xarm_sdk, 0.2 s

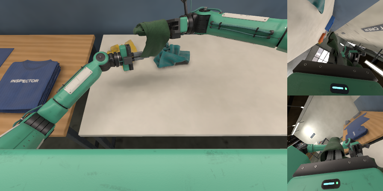R 611 -27 362, -22 98 0, 83 19 -53, 4. L 646 -15 211, 23 -97 0, 37 9 92, 4. Base. Head 0 57. Camera 126 -1 664, 54 0 -84, 0 -100 0
right.set_servo_cartesian([611.2, -26.7, 362.4, -90.2, -58.1, 12.9])
right.set_gripper_position(28)
left.set_servo_cartesian([646.1, -14.9, 210.9, 90.2, 22.5, 13.5])
left.set_gripper_position(32)
base.move(0.0, 0.0, 0.0)
head.move(-0.1, 57.3)

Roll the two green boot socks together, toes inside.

right.set_servo_cartesian([593.0, -30.8, 354.1, -90.1, -57.9, 13.0])
right.set_gripper_position(0)
left.set_servo_cartesian([663.9, -11.1, 219.3, 90.0, 13.6, 13.8])
left.set_gripper_position(0)
